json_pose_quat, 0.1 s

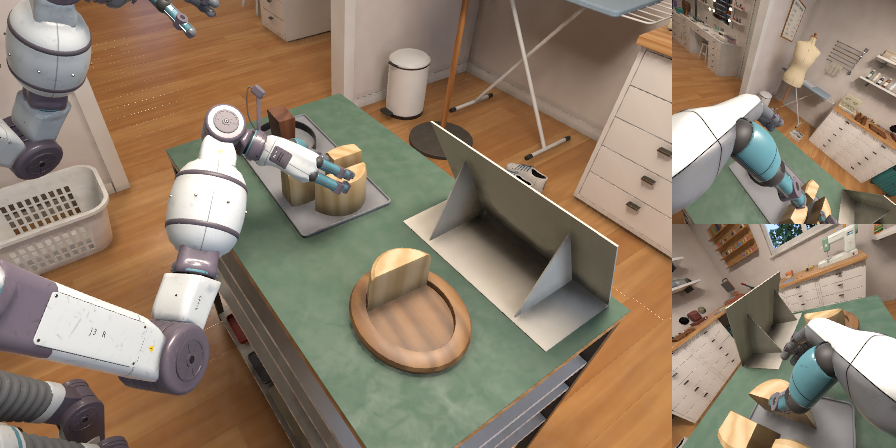R 740 -121 148, 80 -10 -59, -13 -99 0, 66, tips 21 15 153, 30 101 155, 5 101 154. L 649 177 421, 52 -63 -57, -77 -64 1, 119, tips 21 14 152, 30 -130 154, 6 -130 154. Base. Camera 162 -718 779, 50 51 -70, 71 -70 0
{"right": {"position": [0.740, -0.121, 0.148], "rotation": [0.029, 0.890, -0.059, 0.451], "gripper": 0.066, "thumb": [0.021, 0.015, 0.153], "index": [0.030, 0.101, 0.155], "middle": [0.005, 0.101, 0.154]}, "left": {"position": [0.649, 0.177, 0.421], "rotation": [0.200, 0.803, -0.375, 0.417], "gripper": 0.119, "thumb": [0.021, 0.014, 0.152], "index": [0.030, -0.130, 0.154], "middle": [0.006, -0.130, 0.154]}, "base": [0.000, 0.000, 0.000]}

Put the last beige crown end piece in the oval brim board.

{"right": {"position": [0.744, -0.110, 0.146], "rotation": [0.056, 0.881, -0.108, 0.458]}, "left": {"position": [0.649, 0.177, 0.420], "rotation": [0.201, 0.804, -0.375, 0.416], "thumb": [0.021, 0.013, 0.152]}}
